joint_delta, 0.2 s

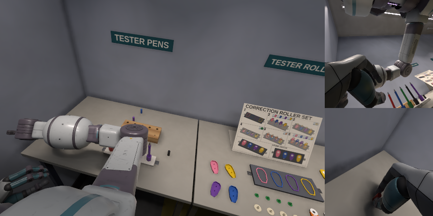R joints 87 -6 -95 97 23 -92 92, 543 355 873, 8 2 -100, 98 18 9, 2, tips 21 41 153, 24 72 156, 9 54 93. L joints -36 9 16 137 147 -50 -123, 293 177 966, 78 -57 -26, -21 15 -96, 30, tips 22 -33 154, 30 -83 155, 6 -84 154. Torso joints 487. Base. Camera 74 -304 1598, 79 13 -60, 23 -97 8

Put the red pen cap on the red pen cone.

R500500500500500500500498t501505498i501495497m500500497 L500500500500500500500501t500500500i500500500m500500500 B500500500
